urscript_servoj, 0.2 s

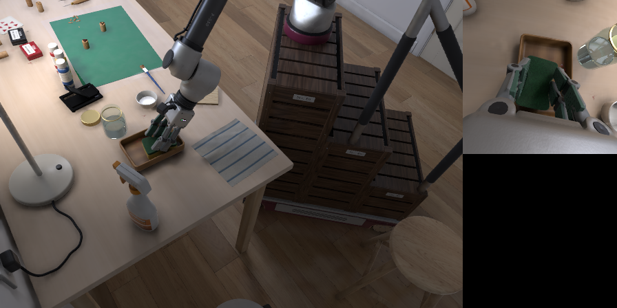R joints -55 50 89 120 -13 76, 678 504 53, 47 34 -81, 58 -81 -1, 46. Camera 416 1160 903, 3 -61 -79, -98 -16 8
servoj([-0.9680, 0.8726, 1.5571, 2.0971, -0.2267, 1.3232])
rq_move(150)

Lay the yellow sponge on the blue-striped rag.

servoj([-0.9437, 0.9128, 1.4749, 2.2681, -0.2384, 1.1291])
rq_move(153)
